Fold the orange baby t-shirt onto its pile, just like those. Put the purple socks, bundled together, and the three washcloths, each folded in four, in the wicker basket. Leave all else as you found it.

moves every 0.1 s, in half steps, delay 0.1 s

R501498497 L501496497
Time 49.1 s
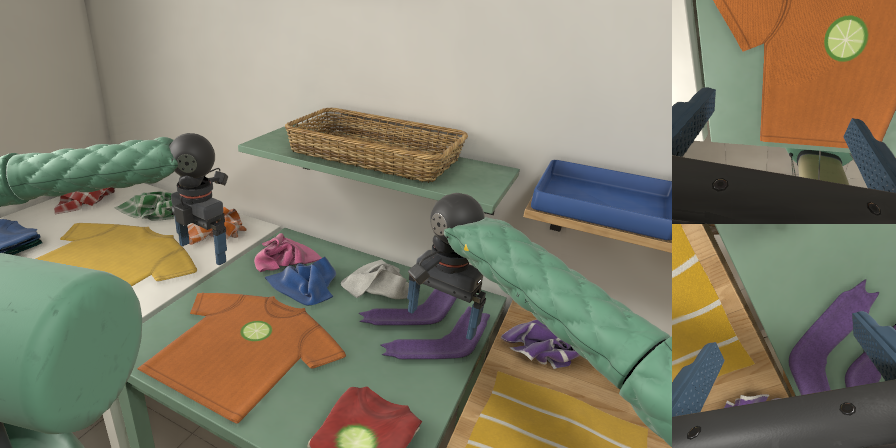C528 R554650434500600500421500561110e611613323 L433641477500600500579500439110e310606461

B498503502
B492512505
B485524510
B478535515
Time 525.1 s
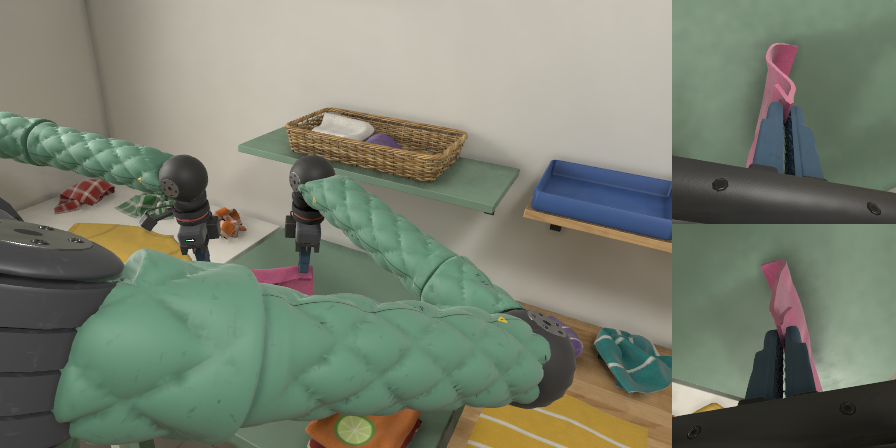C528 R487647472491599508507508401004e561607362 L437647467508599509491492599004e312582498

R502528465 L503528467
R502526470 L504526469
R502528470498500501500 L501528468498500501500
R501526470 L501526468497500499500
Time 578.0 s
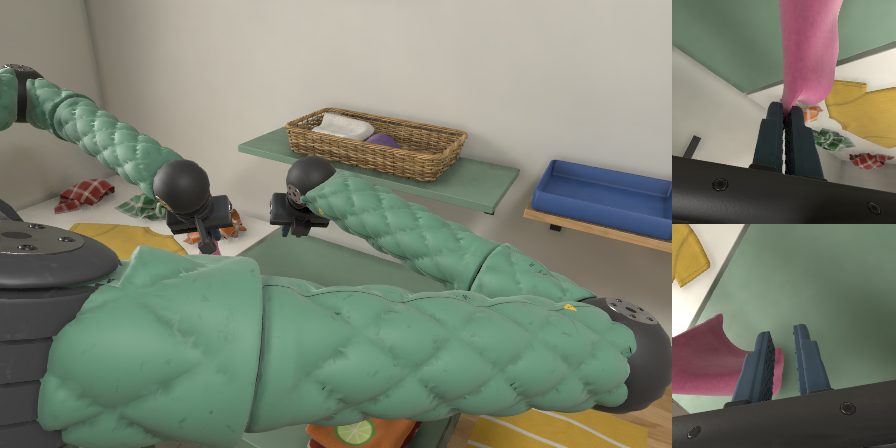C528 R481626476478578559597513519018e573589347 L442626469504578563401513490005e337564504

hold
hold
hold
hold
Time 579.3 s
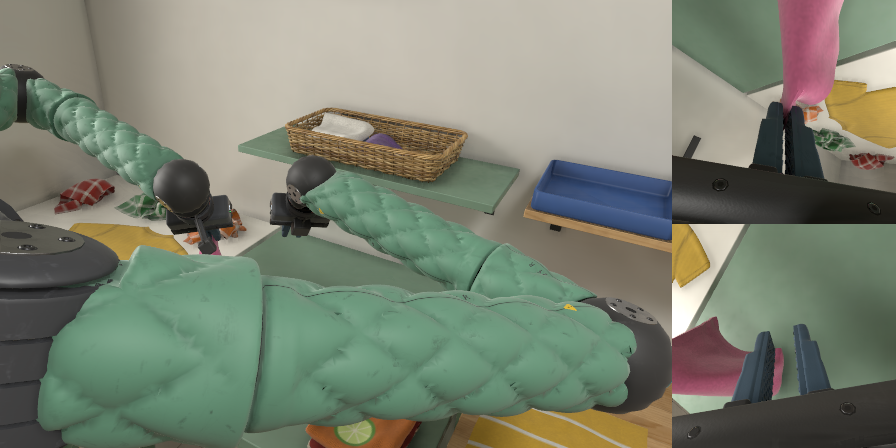C528 R481626476478578559597513519018e573589346 L442626470505578563401513491005e337564504

R513500491503490501500 L496484497499514498500
R520500490505486502507e509492473 L495480498497518499500
R525502487507482501500e510490468 L494476501496522497500
R529502487510480502504e511492461 L494472501496526497500
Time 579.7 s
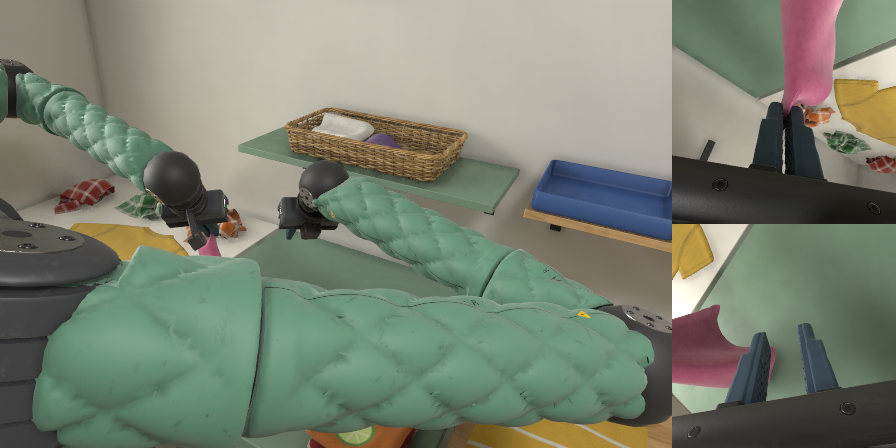C528 R486627474472575559595513530025e576587339 L442622470513579560401514503004e330560504

R527504486510480502500 L494474501497528499500
R527502486508482503503 L494472501497528499500
R524504485508482503500 L494474501499526498500
R524504485510482502500 L495474503499526498500
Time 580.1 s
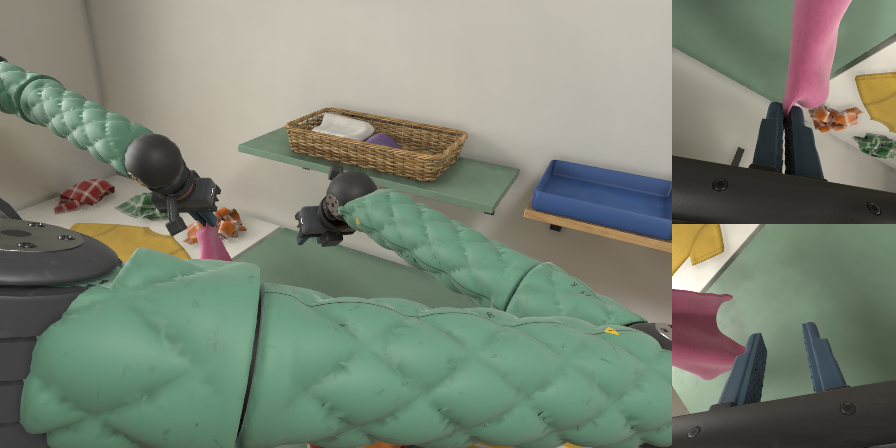C528 R492628471462571559589512543032e578586330 L441617470525580555404515522004e320556502

R522504486510482502500 L495476503499528498500
R519502488508484503505 L494476501501526497500e454486490
R515502490507484501500e498500496 L496478500502526499500e459482490
R513504491507484501500 L496480500502526499500
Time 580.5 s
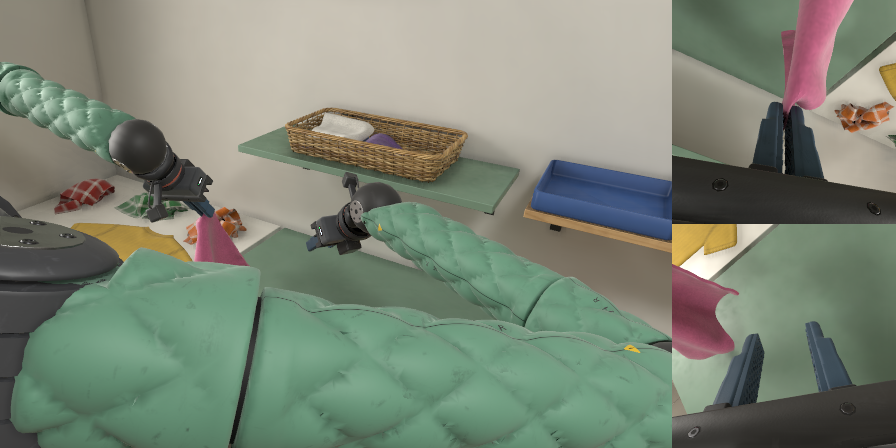C528 R497629469454567558583509555037e579585324 L440612471536579550410516540004e310552500

R512506492508484503500 L494482501504526500500
R511500495508484503503 L495480503504526500500
R504502495507486501500 L496484500504526500500
R501504497508488503500 L496484500504524500500
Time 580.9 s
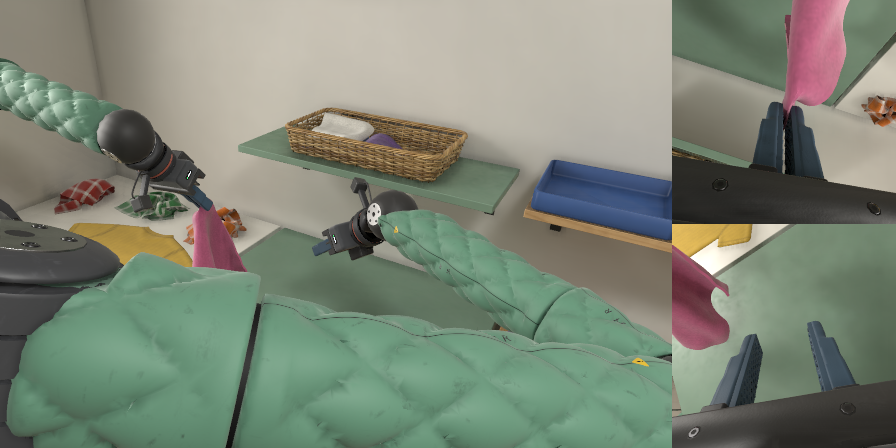C528 R499630467446563556576507564040e579587321 L440609471544578544419514557004e301550498

R499502498508486503500 L496486500507524501500e473486491
R498502496505486502503 L497488499507526501500e475488490
R496504497505488502500 L497488499505526502500
R496504497506488504500 L496488500504524503500
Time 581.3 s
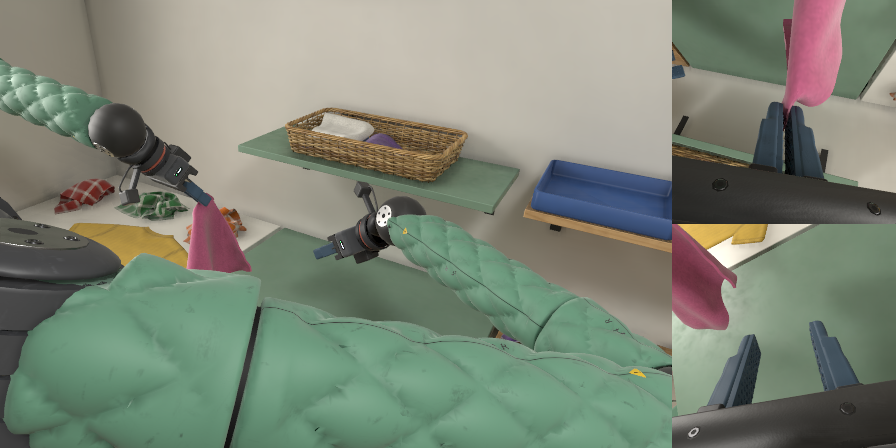C528 R499632467440559554570505572043e578590320 L439607472551577539431510571004e295548495

R496502497506488504500 L496486500504524503500
R495504496506488504500 L496488500504524503500
R496504497506488504500 L496488500504526503500
R496504497506488504503 L497488499504526503500
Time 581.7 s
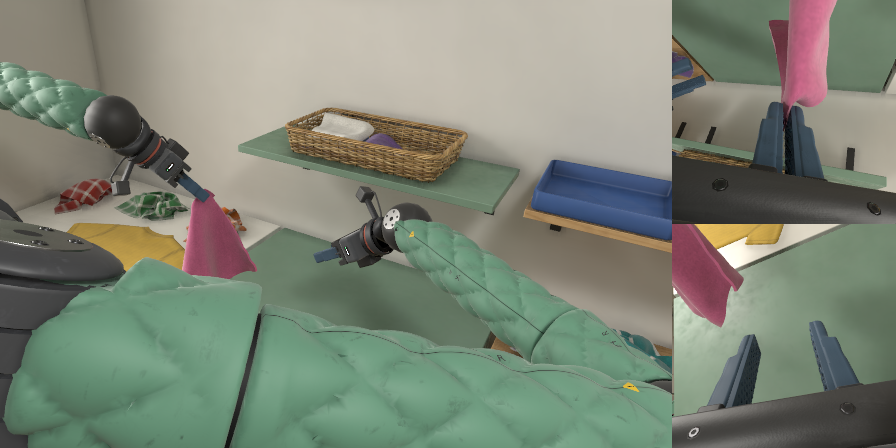C528 R499633467434555551563503578043e577594320 L439605472556577531445507583004e289546493

R494504496505488502500 L498488501504526503500e485486492
R495504496506488504500 L498488501502526504500e487484493
R495502496506488504500 L497488499502526504500e486488494
R495504494506488504500 L497488499501526502500e487490493
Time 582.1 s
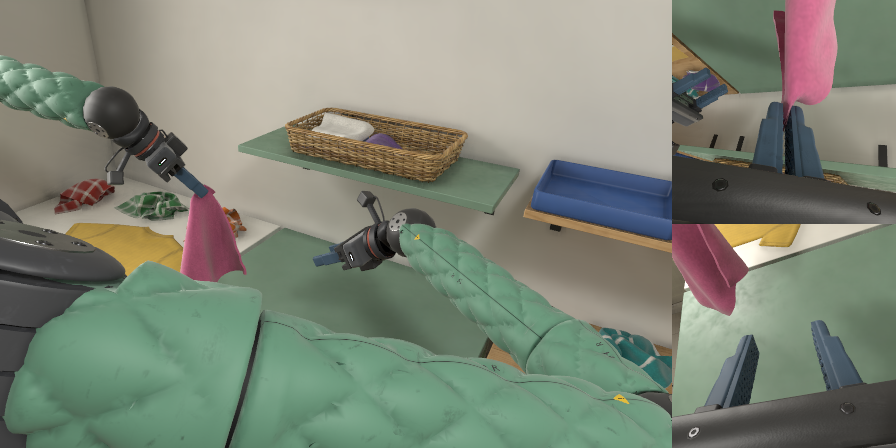C528 R498634467429552547556502583046e576597320 L439603473559578523459504591004e286544491

R493504495505490504500 L497490499499526503500
R493504495505490504500 L497490499499526503500
R493504495505490504503 L497490499499526503500
R491504496505490504500 L497490499499528503500
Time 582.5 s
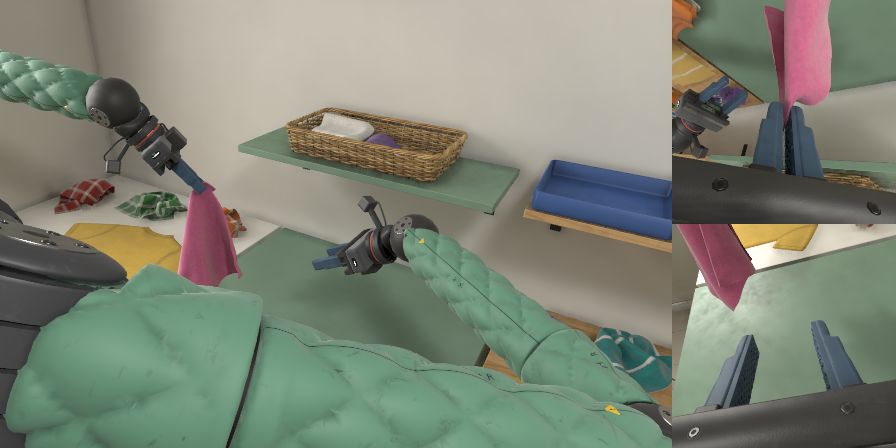C528 R497636466423547543549500587046e574601320 L438601473561579510479503598004e282541489

R491504496505490504500 L497492499499528503500
R491504496505490504500 L497492499499526503500
R490504494505490504500 L499492498496526502500e508492503
R490502494503490505500e492516520 L500492500496528502500e508496507
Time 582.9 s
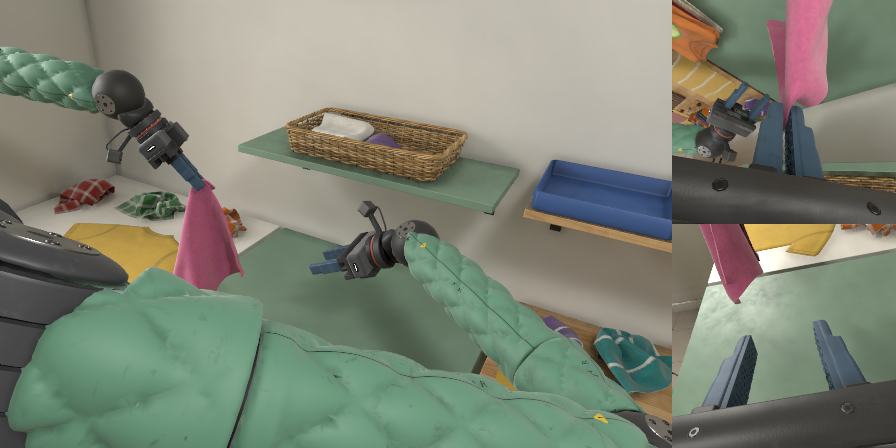C528 R495637465419544539543499590049e573604321 L438600473560580499496504600005e281541488

R488504495503490505500 L499492498496530502500e510502506
R489504497503490505500 L497492499496528500500
R487504496503490505500 L497494499496528500500
R486504494501490506500 L497496499496528500500
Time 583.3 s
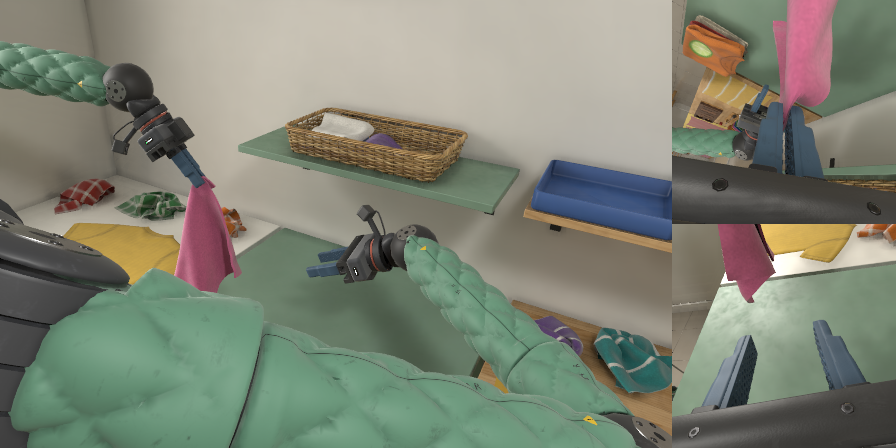C528 R493639464414540533535498594049e571608324 L438599474557580482520507598005e281541489

R484504495501492506500 L499494498495530498500
R485504497500492504500 L499496498495528498500
R487502496500492504500 L501496497495526498500
R487502496500492504500 L501496497496524500500
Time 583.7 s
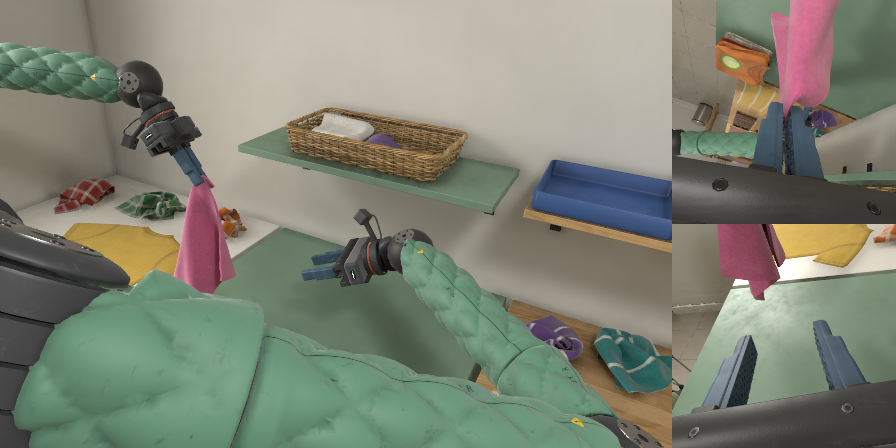C528 R490640464411536527529500596049e570611326 L438598474553579468539511591005e283544490

R489502497 L499498498496518500500
R492500497501496502500 L501496497497512499500
R495498496
R498498496
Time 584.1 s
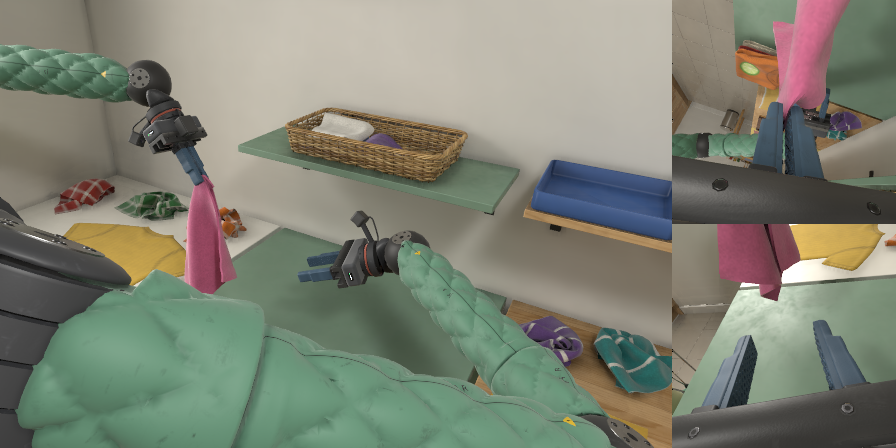C528 R488641464409534525526500597049e569612327 L438598474550578461548513587005e284546491

L498498496
hold
hold
hold
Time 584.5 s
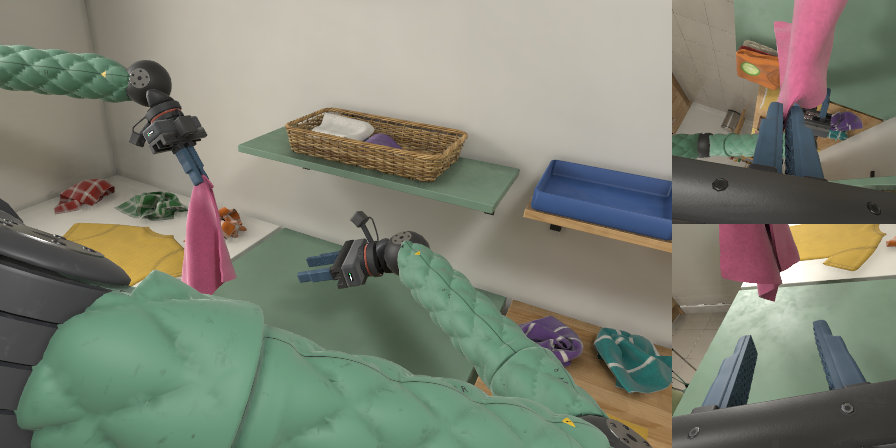C528 R488641464409534525526500597049e569613327 L438598474550578462548513587005e284546491

hold
R501498497 L501496497
hold
hold
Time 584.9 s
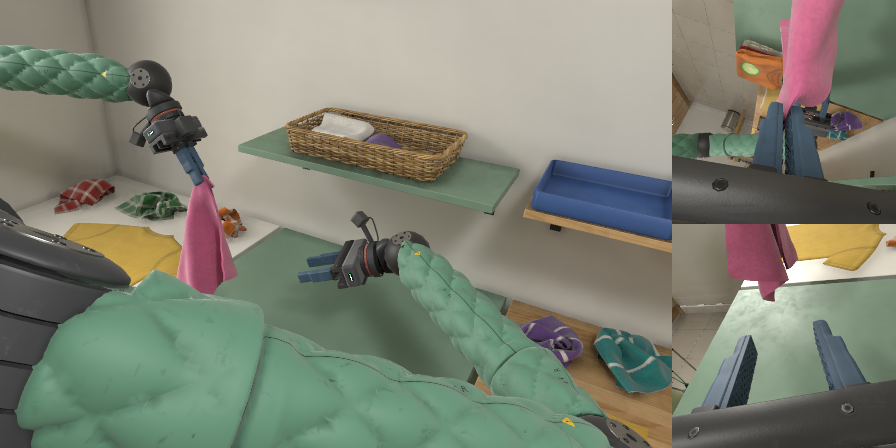C528 R488641464409534525526500597049e569613327 L438598474550578462548513587005e285546491

hold
hold
hold
hold
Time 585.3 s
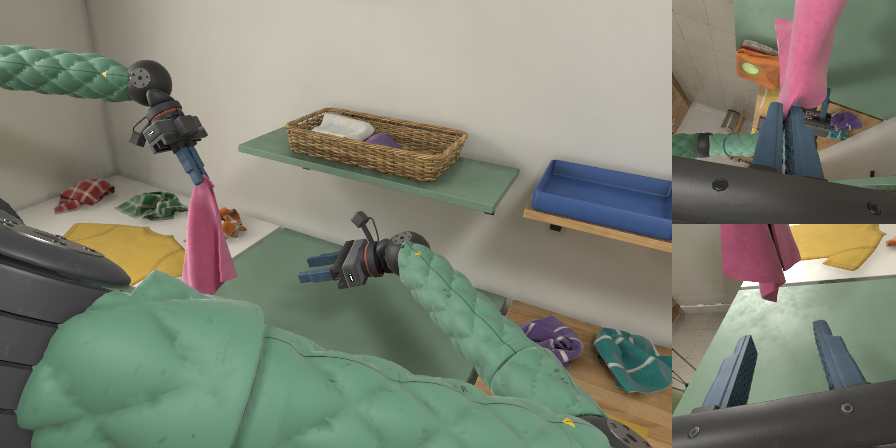C528 R488641464409534525526500597049e569613327 L438598474550578462548513587005e285546491

hold
hold
hold
hold
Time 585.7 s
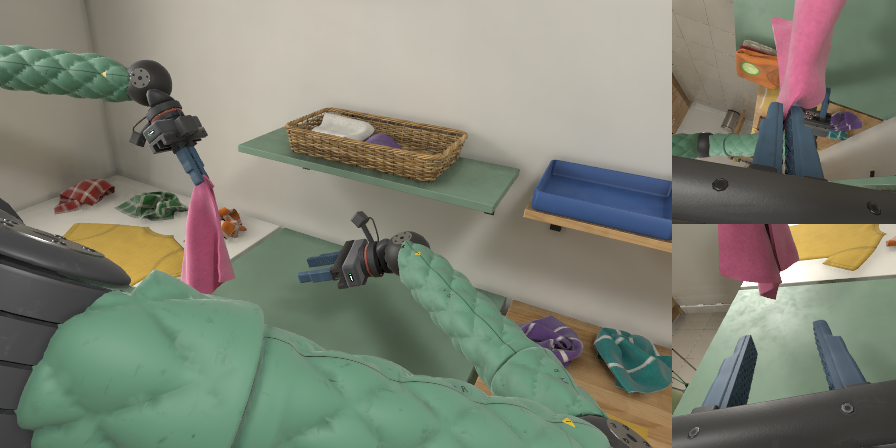C528 R488641464409534525526500597049e569613327 L438598474550578462548513587005e285546491

hold
hold
hold
hold
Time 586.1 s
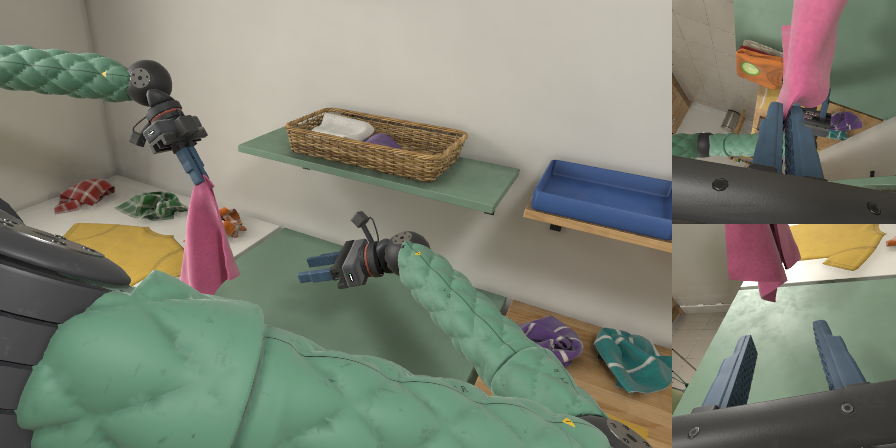C528 R488641464409534525526500597049e569613327 L438598474550578462548513587005e285546491

hold
hold
hold
hold
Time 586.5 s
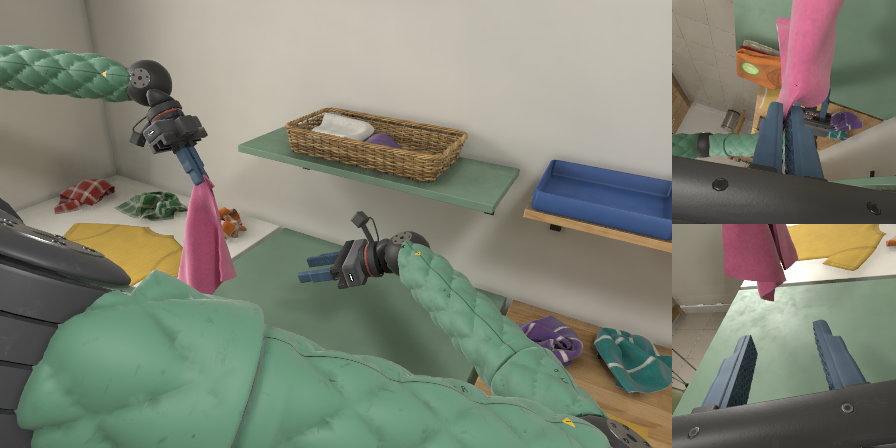C528 R488641464409534525526500597049e569613327 L438598474550578462548513587005e285546491

hold
hold
hold
hold
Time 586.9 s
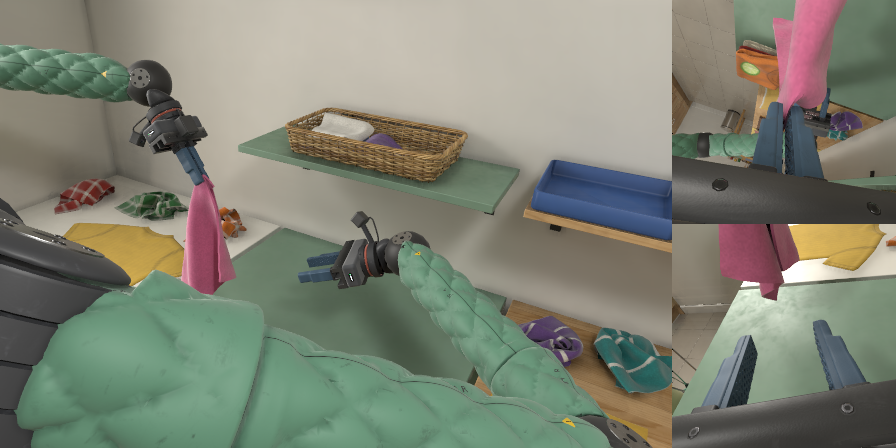C528 R488641464409534525526500597049e569613327 L438598474550578462548513587005e285546491

hold
hold
hold
hold
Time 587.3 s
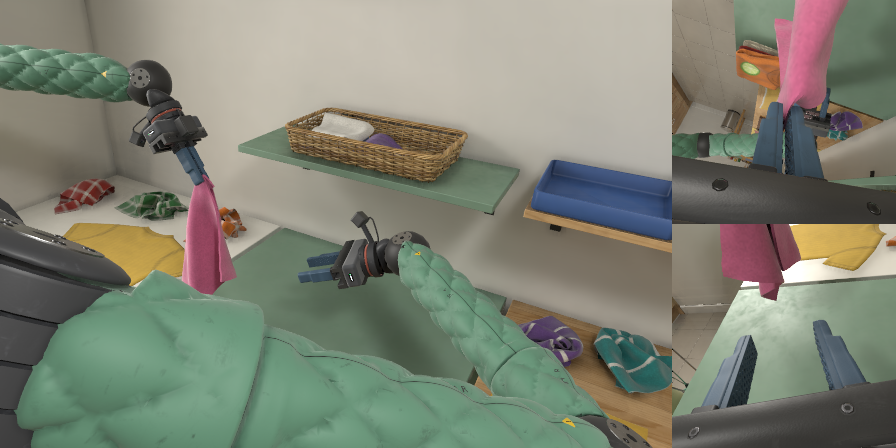C528 R488641464409534525526500597049e569613327 L438598474550578462548513587005e285546491

hold
hold
hold
hold
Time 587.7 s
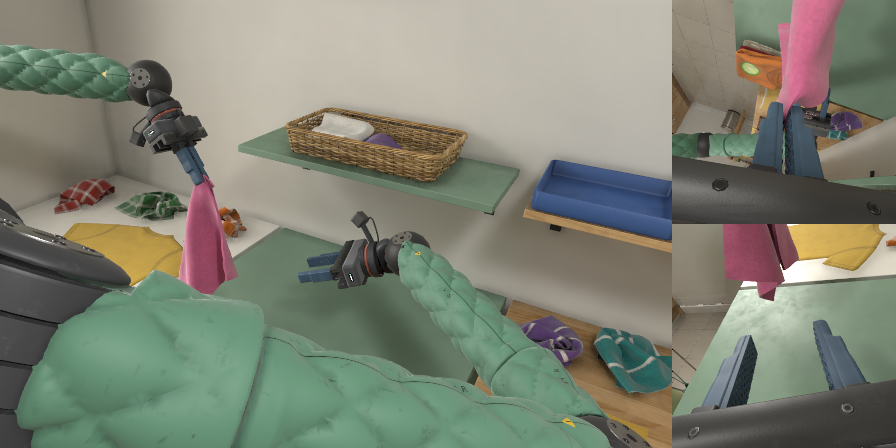C528 R488641464409534525526500597049e569613327 L438598474550578462548513587005e285546491

hold
hold
hold
hold
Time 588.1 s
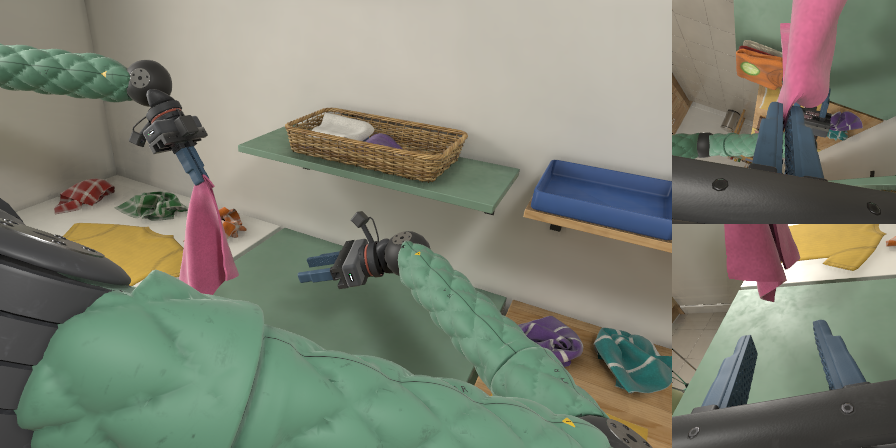C528 R488641464409534525526500597049e569613327 L438598474550578462548513587005e285546491

hold
hold
hold
hold
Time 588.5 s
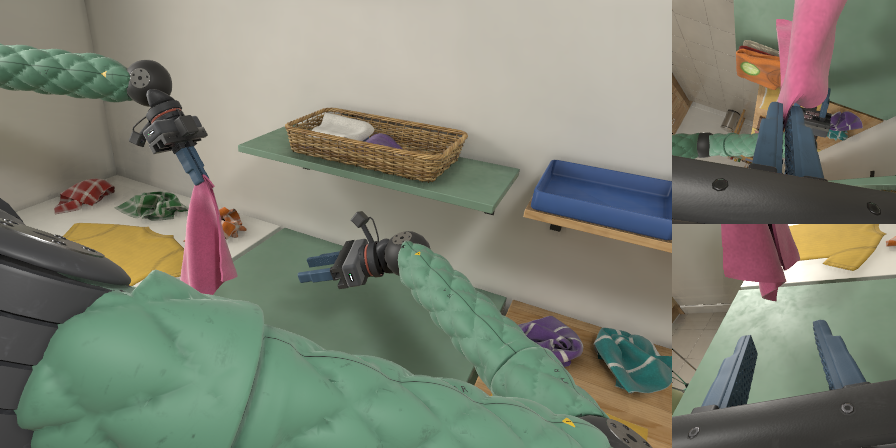C528 R488641464409534525526500597049e569613327 L438598474550578462548513587005e285546491

hold
hold
hold
hold
hold
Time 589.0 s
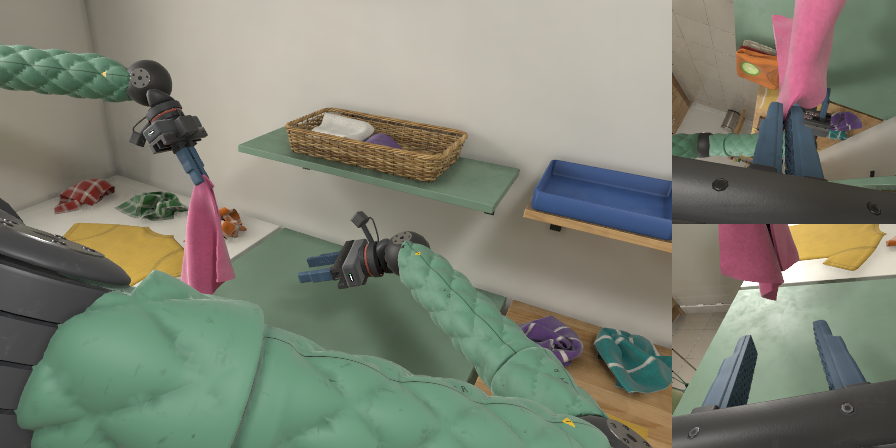C528 R488641464409534525526500597049e569613327 L438598474550578462548513587005e285546491

hold
hold
hold
hold
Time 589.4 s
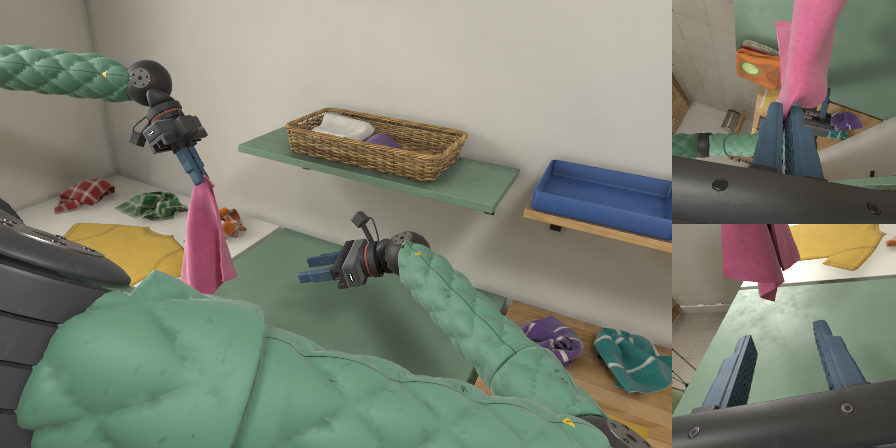C528 R488641464409534525526500597049e569613327 L438598474550578462548513587005e285546491

hold
hold
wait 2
L500498496500498500500
R499496498 L502498495500494500500
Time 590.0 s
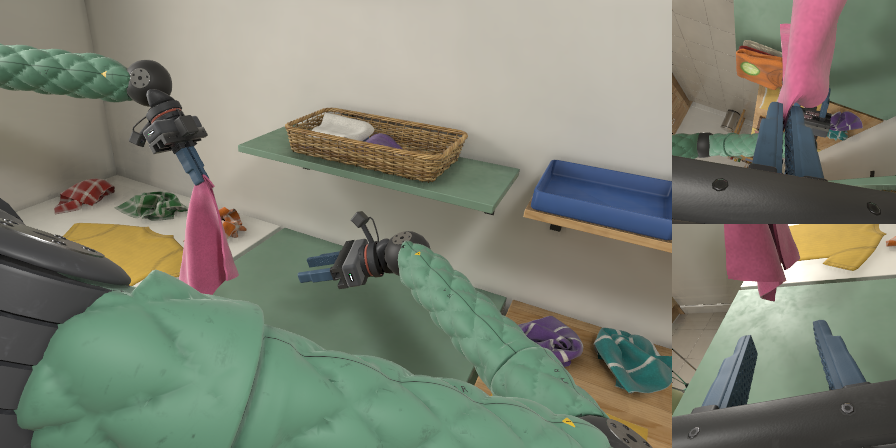C528 R488641464409534525526500597049e569613327 L438598474550578462548513587005e285546491

R497496499500502500500 L502498495502488499500
R497494499 L502496495502484499500e500490500
R497494499500502500500 L501496493503480501500
R498494501 L503496492503478501500
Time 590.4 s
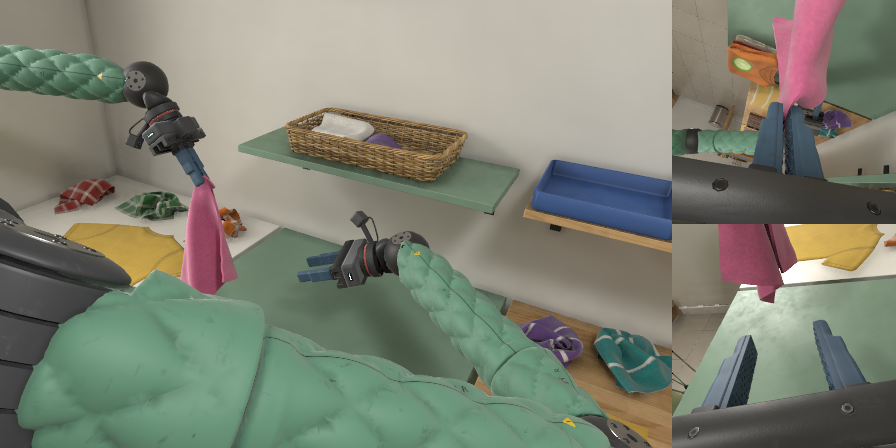C528 R488641464410534525527500596049e569612327 L439599473553578466540512591005e283544490

R496494502500502500500 L503498492503478501500
R496494502 L504496494502476499500
R496494502 L502498495500476500500
R496494502501502502500 L501498493500476500500
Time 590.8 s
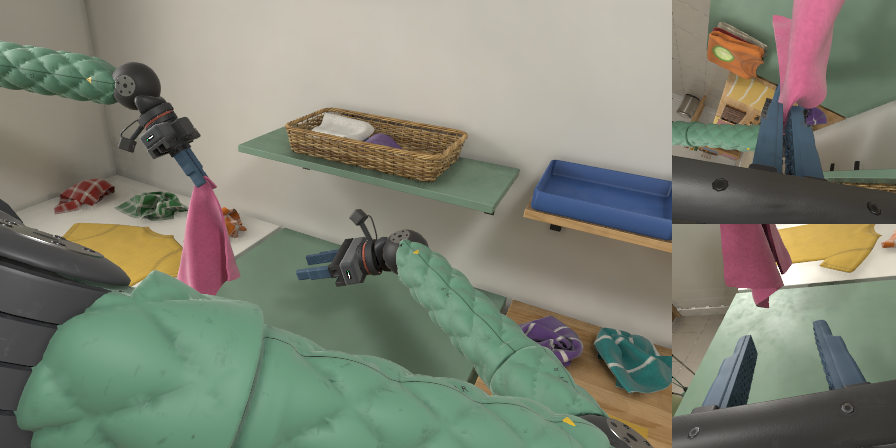C528 R488640464410534526528500596049e569612327 L439598472557579476525511596005e282542489

R494494501 L503496492503476501500
R496496500500502500500 L503496492502476499500
R496494500500502500500 L503498492500478500500e513486504
R496494500 L501498493500478500500
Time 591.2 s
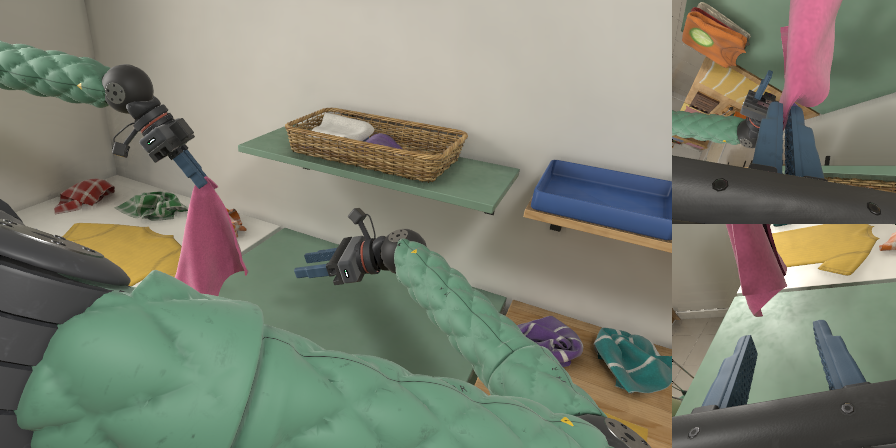C528 R487639465410534528529500596049e569613328 L440598471561578488506511599005e282539489

R495494503 L503496492500478500500
R495494503500502500500 L503498492499478498500
R495494503 L503498492497476499500
R496494502501502502500 L503498492497476499500
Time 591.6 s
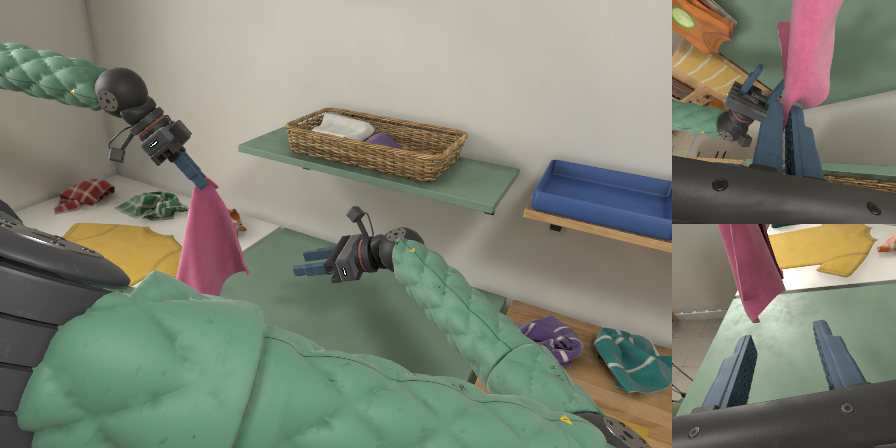C528 R486638466410534529530500595049e569613328 L440598470562578498490511599005e283538489

R496494502 L503498492497478499500
R496494500500502500500 L503498492499478498500
R494494501500502500500 L504496494499478498500
R494494501 L504496494497478499500
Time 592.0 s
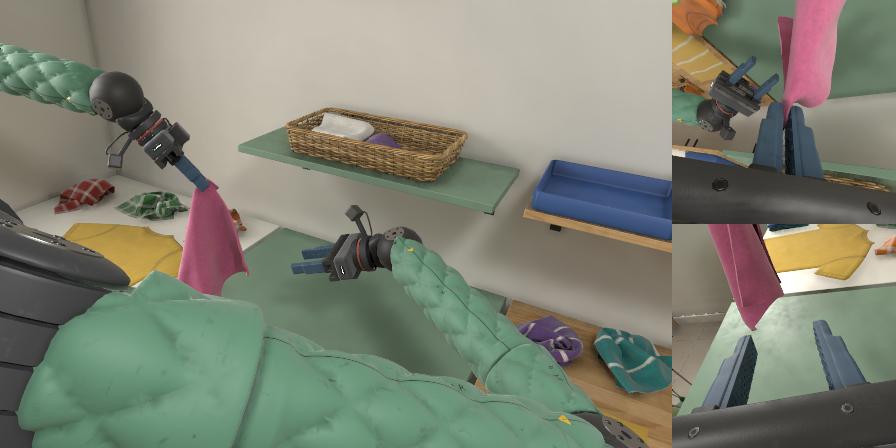C528 R485638467410533530532500595049e568613329 L441599469563578507474513596004e285539490

R495494503 L503496492497478499500e523498511
R495494503 L501498493497478499500
R493494504500502500500 L503498492497478499500
R492494502 L503498492500478500500
